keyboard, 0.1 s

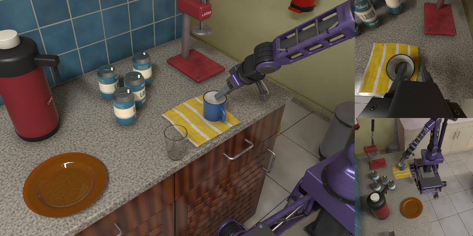R 151 648 866, -35 82 46, 80 1 60, 36. Camera 726, 0 66 75, 100 0 0

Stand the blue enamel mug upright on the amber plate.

> a1 f7 w2
